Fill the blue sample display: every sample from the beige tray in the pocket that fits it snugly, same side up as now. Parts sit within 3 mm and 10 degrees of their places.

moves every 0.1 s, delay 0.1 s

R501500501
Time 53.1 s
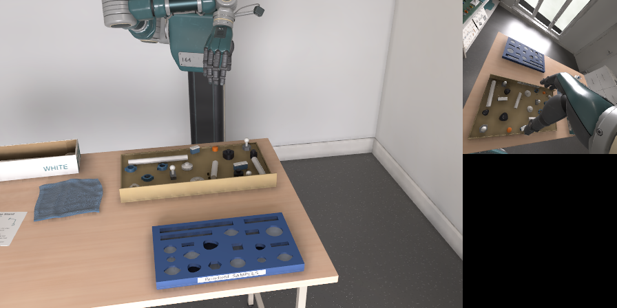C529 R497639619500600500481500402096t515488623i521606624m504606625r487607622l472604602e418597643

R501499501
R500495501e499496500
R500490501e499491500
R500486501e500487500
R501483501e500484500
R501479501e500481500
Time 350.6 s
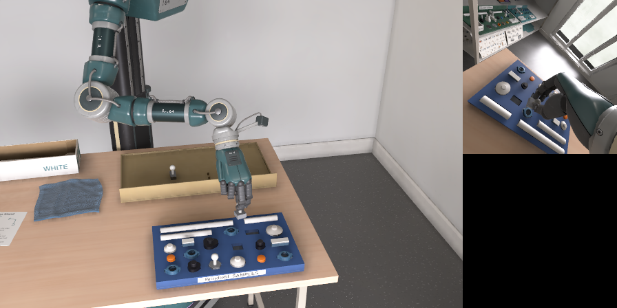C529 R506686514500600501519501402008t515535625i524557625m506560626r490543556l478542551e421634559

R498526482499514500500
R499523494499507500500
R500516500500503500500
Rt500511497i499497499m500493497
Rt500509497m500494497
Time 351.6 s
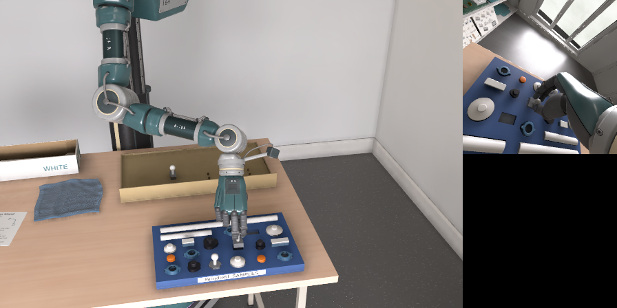C529 R506697507501600501501501400008t515535624i524557625m506560626r490543556l478542551e428636561

hold
hold
R500499500500496501500
R500500499501493502500
R499500499501495501500
R499500500
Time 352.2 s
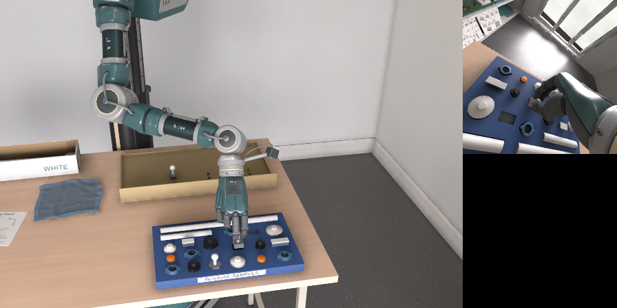C529 R506697506499600502507502400008t515535624i524557625m506560626r490543557l478542551e427635560

R499500501
R499501500500500500500
R499501500
R499501500
R499502501
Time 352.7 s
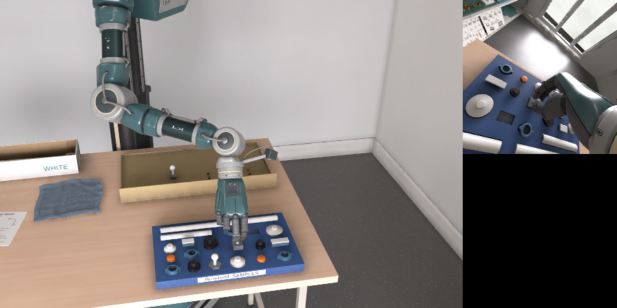C529 R506698506499600502508502400008t515535624i524557625m506560626r490543557l478542551e427635560

R499504502
R500504502
R500503501
hold
hold
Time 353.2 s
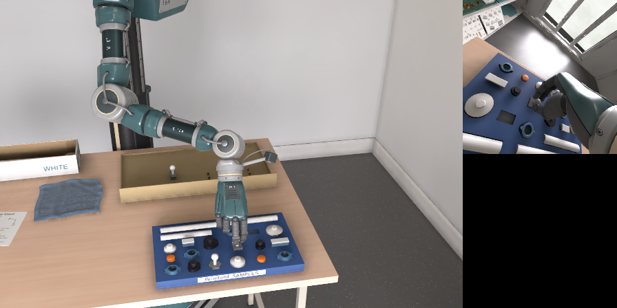C529 R506700506499600502508502400008t515535624i524557625m506560626r490543557l478542551e427636560

hold
Rt500505499i500499500m500497499
Rt500501500i500499500m500499500
Rt500499500i500501500m500501500
Rt500498500i500502500m500502500
Rt500498500i500503500m500502500
Rt500497500i500503500m500503500
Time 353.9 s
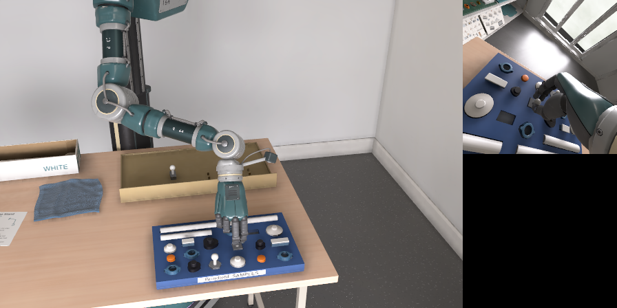C529 R506700506499600502508502400012t515533625i524559625m506562626r490543557l478542551e427636560

Rt500497500i500503500m500503500
Ri500503500r500499502l501498503
Ri500503500m500500499r500498506l500499503
Rr500498506l501498505
Rr500499503l500499503
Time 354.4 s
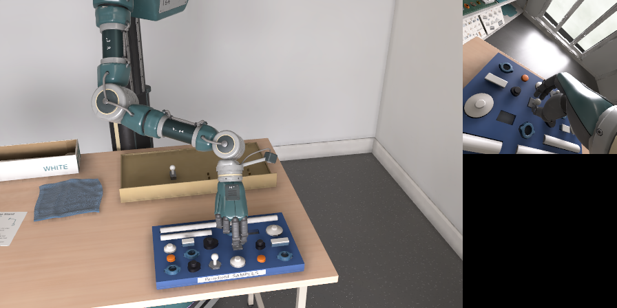C529 R506700506499600502508502400019t515530625i524563625m506564626r490541560l478540554e427636560

Rr500500502l500500502
Rr500500502l500500502
hold
Rr500500502
R499493503500499500500t500498500i499502500m500502500r500500502l501500501
R497481506500497500500l501500501
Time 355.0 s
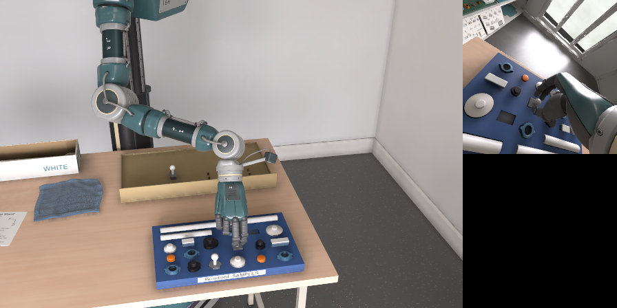C529 R506699506499600502508503400020t515529625i524564625m506564625r490540565l478539558e427636560

R491476517500493500500i500501500e475495494
R481480535500488500500l500500501
R474487547500483500500
R471494553500480500500
R471499554501477500500
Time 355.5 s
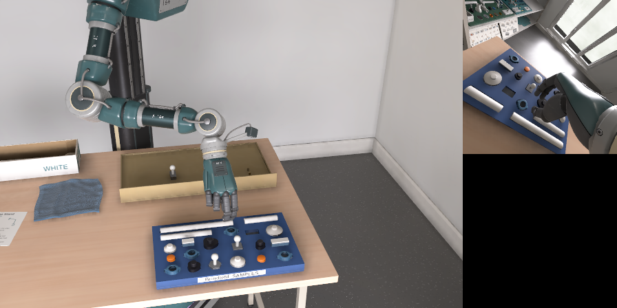C529 R495690524499600502532502405023t515528625i524565625m506566625r490540566l479539560e405633561

R471501555501475500500e450478499
R471501554501473500500e453472495
R471501554501472499500e457470494
R471500555500472499500e462469494
R471500555500473499500e468468493
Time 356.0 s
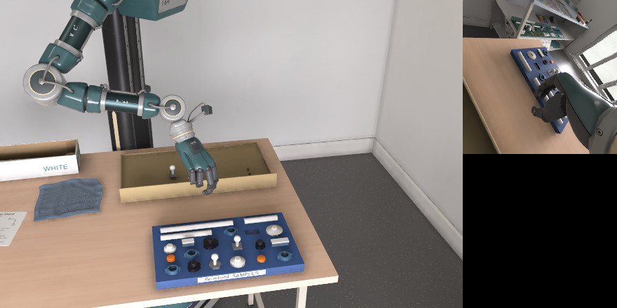C529 R481691549499600502570502428023t515528625i524565625m506566625r490540566l479539560e385623560

R471500555501473500500
R471501554501474500500
R471501553500476499500
R472501551500479499500
R475503547500483500500
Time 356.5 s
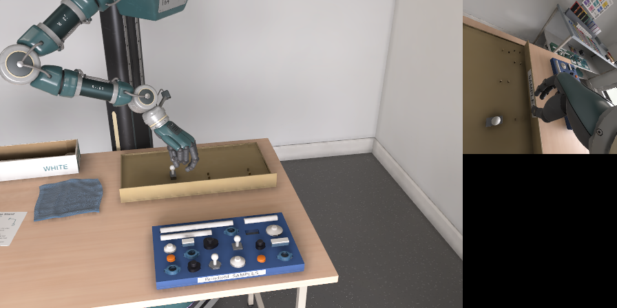C529 R463690580500600501596500471023t515528625i524565625m506566625r490540566l479539560e370607559

R479506539500487500500
R485508529501491500500
R491511518501494500500
R495510510500497500500
hold
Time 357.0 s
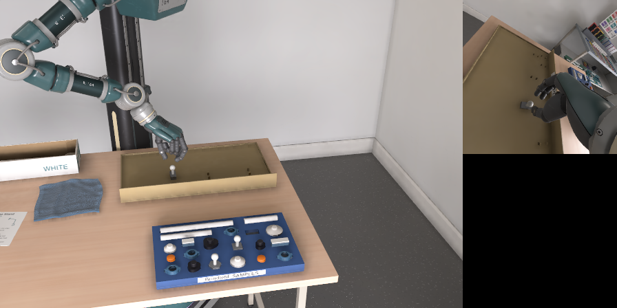C529 R455695594500600501599500487023t515528625i524565625m506566625r490540566l479539560e366607564

R501501501
hold
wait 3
R501501500
R502501499
hold
